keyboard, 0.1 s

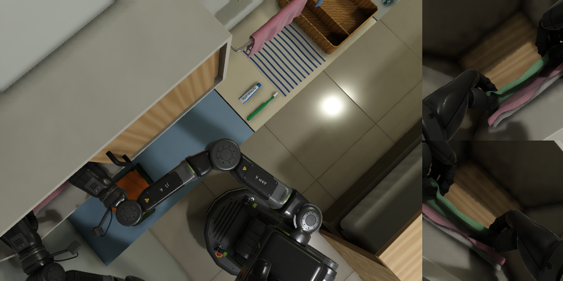R -389 787 36, -59 54 60, -45 -84 31, 0, tips 17 45 121, 22 57 125, 4 55 125, -13 51 122, -27 53 110. L -520 788 -78, -40 65 64, 34 76 -56, 0, tips 16 -45 122, 21 -58 126, 4 -54 124, -12 -49 122, -28 -52 109. Base. Camera 1179, 0 99 12, 100 0 0

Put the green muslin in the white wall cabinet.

R> d1 s1 thumb 0 0 1 L> d1 s2
